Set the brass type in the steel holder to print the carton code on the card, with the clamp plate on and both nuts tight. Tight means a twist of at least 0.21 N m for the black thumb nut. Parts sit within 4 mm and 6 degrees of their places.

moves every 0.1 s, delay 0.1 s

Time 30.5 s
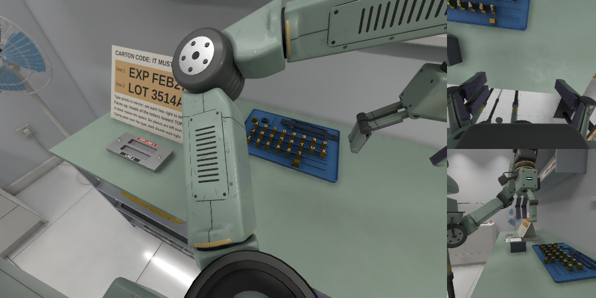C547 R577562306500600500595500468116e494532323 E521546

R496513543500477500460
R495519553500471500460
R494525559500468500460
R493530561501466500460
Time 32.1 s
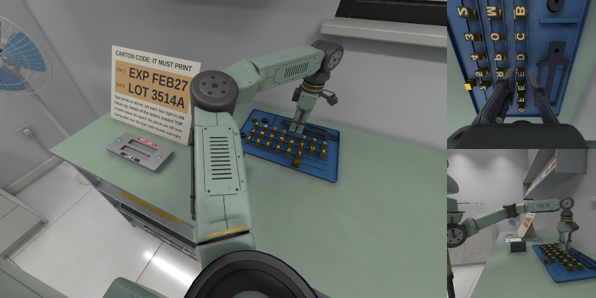C547 R570608382500600500545500589024e494552332 E521546

hold
hold
R497503500500499499500
R494507500
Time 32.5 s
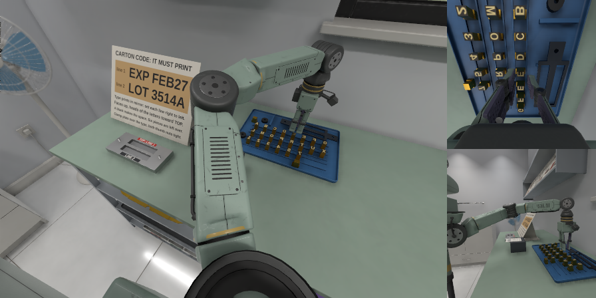C547 R570608382500600500544500590024e494552332 E521546

R495513500
R499516500
R500515501
R499510500
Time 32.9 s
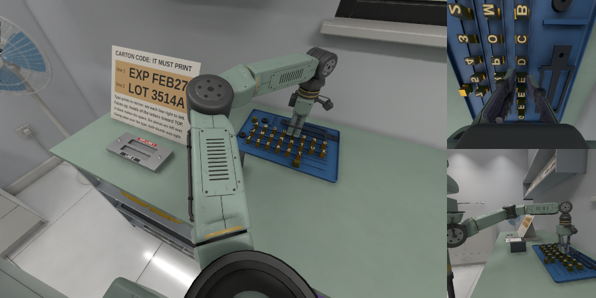C547 R568613382501600500543500590024e492554332 E521546

R500506500
R500503500500500500490
hold
hold
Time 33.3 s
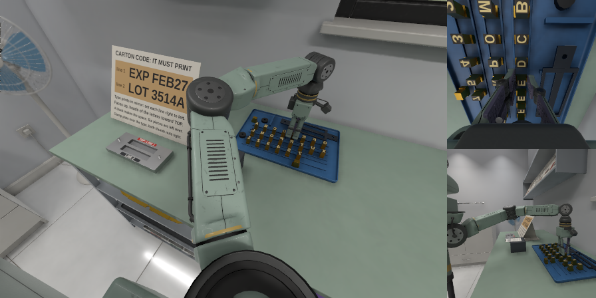C547 R568616382500600500543500590020e492555332 E521546

R500500500
R500498500
R500486500500500500494
R500472500
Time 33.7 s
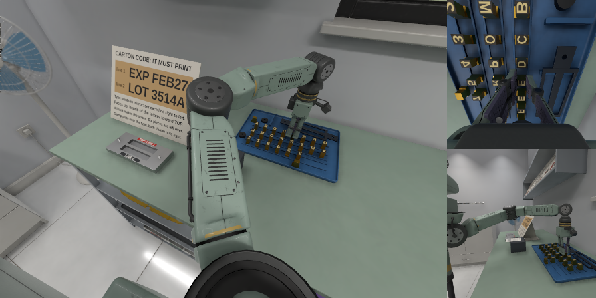C547 R568615382500600500543500590018e492555332 E521546

R500466499
R499467500
R493471499
R484474497
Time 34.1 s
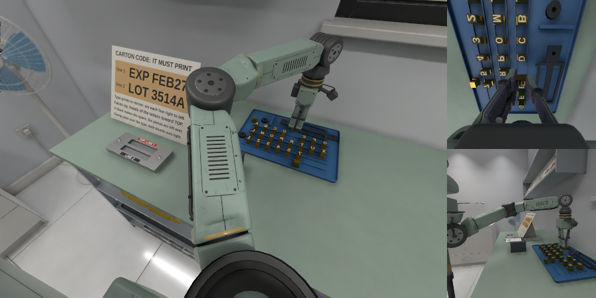C547 R567602382501600500543500590017e493550331 E521546

R468479495
R455484494
R445490492
R439494491
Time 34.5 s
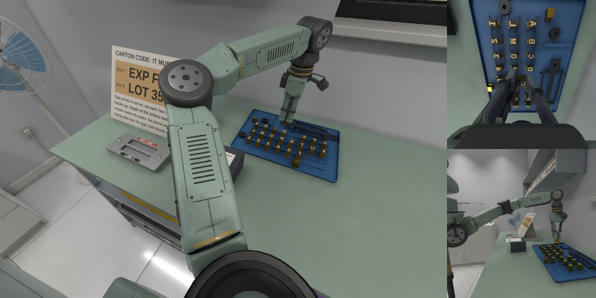C547 R553594380501600501543499590017e483545327 E521546

R436497491
R436499491
R437500490
R436501490
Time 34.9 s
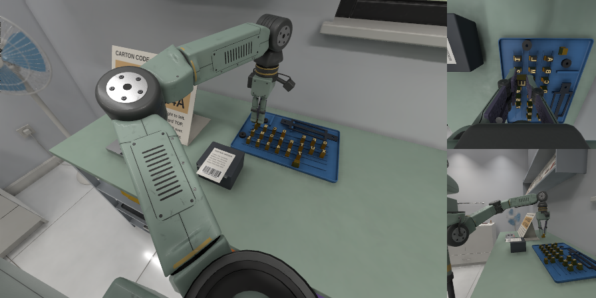C547 R527592376501600501543499590017e462544317 E521546

R436500490e462500468
R436500491
R438500491499501501500
R436501491
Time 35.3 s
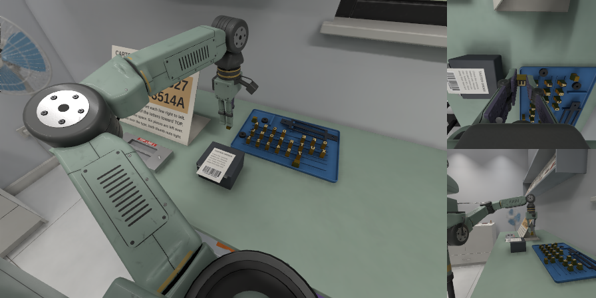C547 R500592372501600500544499590017e445544304 E521546

R438502491
R437504490
R437508490
R436513490500500500500
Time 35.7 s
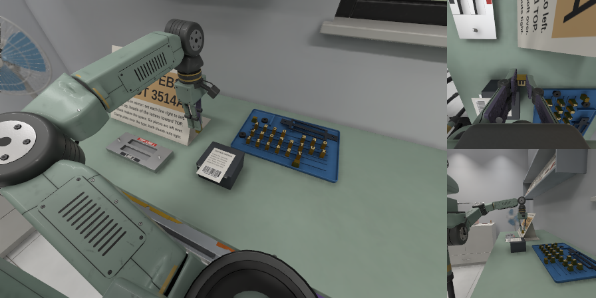C547 R474594368500600500544500590017e433548291 E521546

R437515491
R439517491
R445517492
R454516493
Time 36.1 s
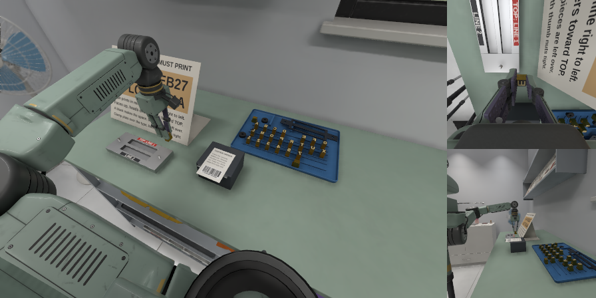C547 R448600364501600500544500590017e425554279 E521546

R467513495
R477511497
R489506499
R496502500
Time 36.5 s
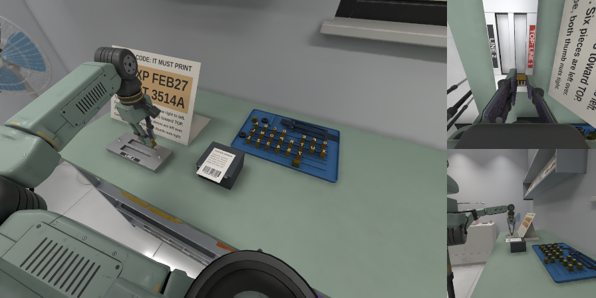C547 R435606362501600500544500590017e422558274 E521546

hold
R500500500
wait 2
R500504500
R500508499
R500511499
